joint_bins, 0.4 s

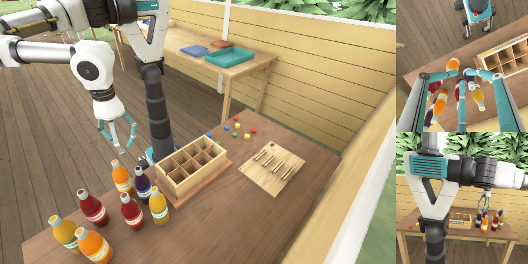R joints 74 73 -85 133 80 -86 18, 422 -304 256, 0 0 -100, 74 67 0, 24, tips 0 -18 200, 16 9 200, -16 9 199. Torso joints 487. Base. Camera 937 -350 721, -62 44 -66, 57 82 2

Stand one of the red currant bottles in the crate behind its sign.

125 138 132 105 132 133 133 54 128 123 128 131 130 128 124 130 128 128 128 128 128
